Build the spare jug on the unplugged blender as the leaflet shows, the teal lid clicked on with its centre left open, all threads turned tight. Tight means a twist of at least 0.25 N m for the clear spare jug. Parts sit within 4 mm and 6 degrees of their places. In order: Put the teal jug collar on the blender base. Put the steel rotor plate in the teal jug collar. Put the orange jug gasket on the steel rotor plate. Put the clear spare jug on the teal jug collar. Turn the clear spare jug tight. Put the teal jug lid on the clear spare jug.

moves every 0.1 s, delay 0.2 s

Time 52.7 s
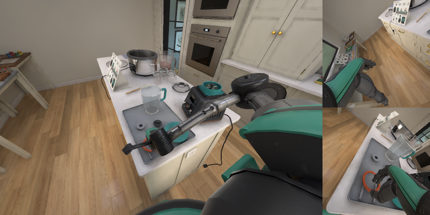C541 R489617316500600500471500596022t515528624i524565626m506565625r490541566l479539559e573545324 L362538264500600500549500413096t515512623i521394624m504394625r487393622l472396602e381543177 E470540

R504519498500496500500
R502518499500497500500e500505499
R501513499e498503500
R500508500e498501501
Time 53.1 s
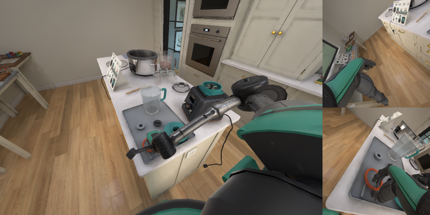C541 R490624315500600500466500594022t515528624i524565626m506565625r490541566l479539559e573547323 L362538264500600500549500413096t515512623i521394624m504394625r487393622l472396602e381543177 E470540

hold
hold
hold
hold
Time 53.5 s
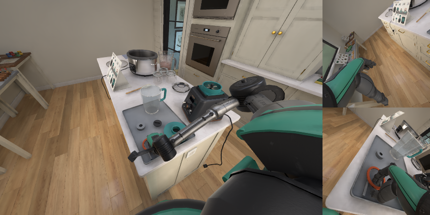C541 R490626315500600500466500594022t515528624i524565626m506565625r490541566l479539559e573548323 L362538264500600500549500413096t515512623i521394624m504394625r487393622l472396602e381543177 E470540

Rt500503500i500496500m500497500
Rt500505500i500494500m500495500
Ri500494500m500495500
Rt500504500i500494500m500495500
Rt500504500i500494500m500495500
Ri500493499m500495500
